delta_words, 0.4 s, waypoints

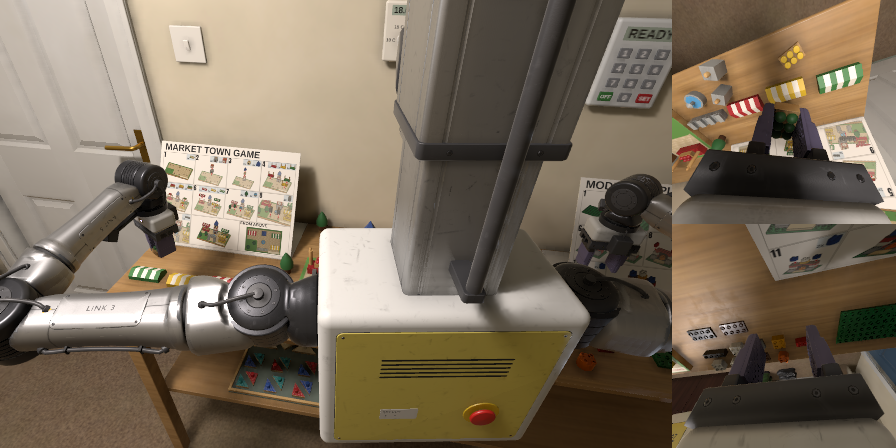R 595 528 637, 0 100 0, 99 0 -17, 51. L -394 527 675, -1 100 0, -77 -1 63, 26. Base. Camera 676, 1 56 83, 100 -1 0

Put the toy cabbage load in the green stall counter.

R right 0 L right 142 up 46 away 6 cw 16 close 8
